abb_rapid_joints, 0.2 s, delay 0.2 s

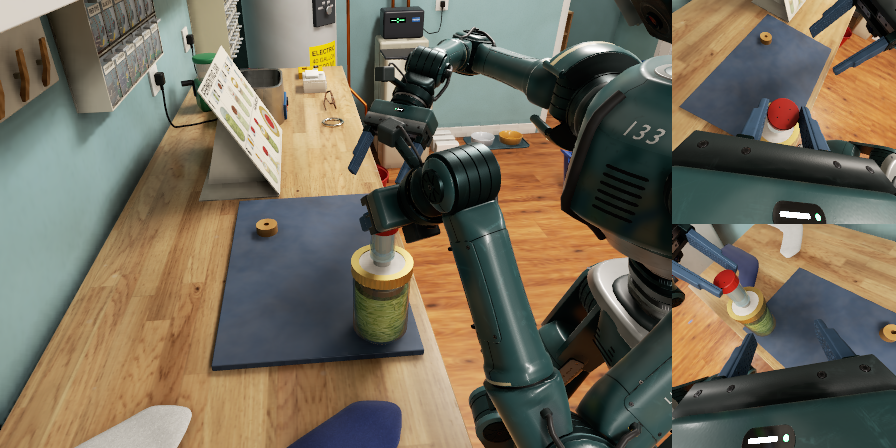R joints 92 71 -81 134 -94 49 16, 417 -131 210, 47 60 -65, 78 -62 -1, 80. L joints 48 20 -25 122 -110 95 -3, 426 22 215, 26 -72 -65, -94 -34 1, 42. Torso joints 430. Base. Camera 510 609 578, -3 -85 -53, -100 5 -2
T_ROB_R: MoveAbsJ [92.4,70.6,-81.2,134.1,-93.8,48.8,16.5], vmax, fine, tool0;
T_ROB_R: g_MoveTo 80.5;
T_ROB_L: MoveAbsJ [47.6,19.9,-25.4,121.7,-110.4,95.3,-2.7], vmax, fine, tool0;
T_ROB_L: g_MoveTo 42.0;
Set_torso [430.2];
Set_base [0.0,0.0,0.0];

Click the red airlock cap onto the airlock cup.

T_ROB_L: MoveAbsJ [46.7,20.2,-25.6,122.0,-110.9,94.8,-3.1], vmax, fine, tool0;
T_ROB_L: g_MoveTo 32.0;
Set_base [-0.1,0.0,0.0];
